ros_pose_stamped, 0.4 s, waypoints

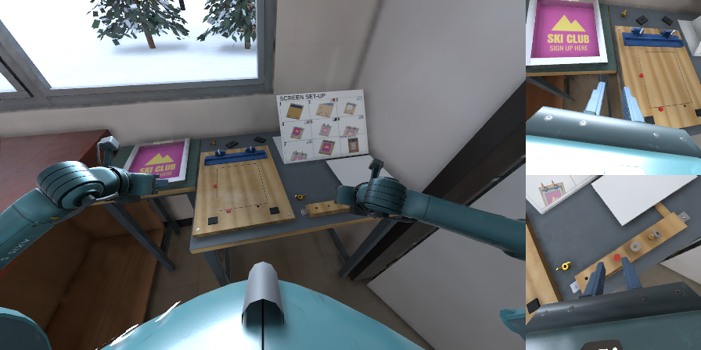R 465 -260 78, 62 -11 -78, -18 -98 0, 30. L 462 298 152, 72 -7 -70, -9 -100 1, 31. Base. Head 0 43. Camera 112 0 507, 73 0 -68, 0 -100 0
right_pose: {position: {x: 0.4650, y: -0.2598, z: 0.0782}, orientation: {x: 0.940, y: -0.086, z: 0.330, w: 0.028}}
right_gripper: {position: 0.0303}
left_pose: {position: {x: 0.4624, y: 0.2981, z: 0.1525}, orientation: {x: 0.920, y: -0.039, z: 0.390, w: 0.020}}
left_gripper: {position: 0.0305}
base: {forward: 0.0000, left: 0.0000, turn_left: 0.000}
head: {pan: 0.000, tilt: 0.750}

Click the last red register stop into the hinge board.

right_pose: {position: {x: 0.4650, y: -0.2658, z: 0.0782}, orientation: {x: 0.939, y: -0.089, z: 0.331, w: 0.029}}
left_pose: {position: {x: 0.4623, y: 0.2971, z: 0.1527}, orientation: {x: 0.920, y: -0.039, z: 0.390, w: 0.020}}
left_gripper: {position: 0.0297}
